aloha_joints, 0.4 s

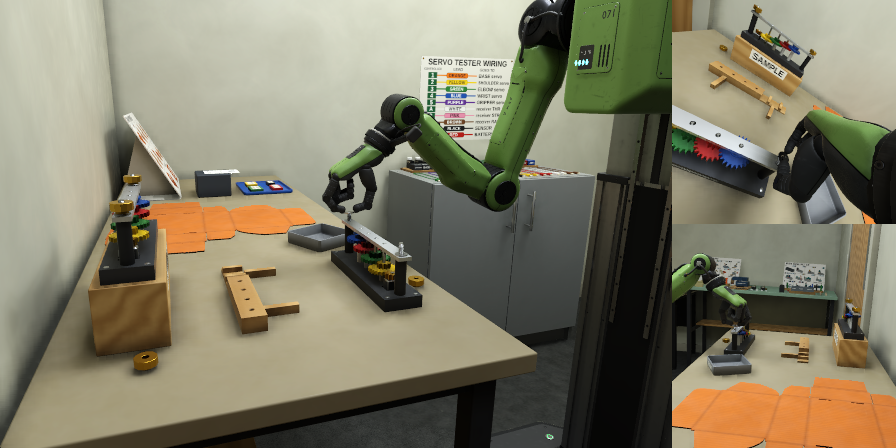R joints 10 6 121 -94 10, 497 -193 96, 0 0 -100, 99 -15 0, 5, tips 17 34 106, 18 63 107, 7 45 64, -10 42 57. Torso joints 715. Base. Camera 841 676 312, -33 -91 -24, -94 34 0
[0.171, 0.102, 2.107, -1.641, 0.168, 0.05, 0.017, 0.034, 0.106, 0.018, 0.063, 0.107, 0.007, 0.045, 0.064, -0.010, 0.042, 0.057, 0.715, 0.000, 0.000, 0.000]

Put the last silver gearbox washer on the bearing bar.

[0.153, 0.102, 2.089, -1.604, 0.170, 0.01, 0.018, 0.037, 0.105, 0.018, 0.061, 0.106, 0.007, 0.044, 0.065, -0.010, 0.041, 0.057, 0.715, 0.000, 0.000, 0.000]
